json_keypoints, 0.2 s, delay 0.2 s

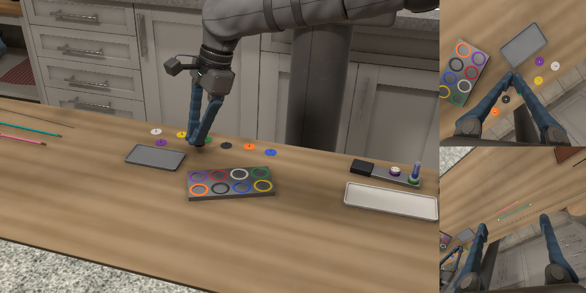R 439 -651 230, 0 0 -100, -43 -90 0, 124. L 408 -227 36, 17 -22 -96, -78 -62 0, 0. Camera 1215 17 589, -80 -19 -56, -22 97 -1
{"right": {"points": [439.3, -650.6, 350.3, 470.0, -585.5, 230.2, 408.6, -715.8, 230.3]}, "left": {"points": [387.0, -200.3, 151.7, 399.8, -232.9, 36.5, 415.6, -220.3, 36.5]}}

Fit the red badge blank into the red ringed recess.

{"right": {"points": [439.4, -650.5, 350.3, 470.1, -585.4, 230.3, 408.7, -715.7, 230.4]}, "left": {"points": [451.3, -155.3, 165.8, 464.0, -187.7, 50.5, 479.6, -175.2, 50.4]}}
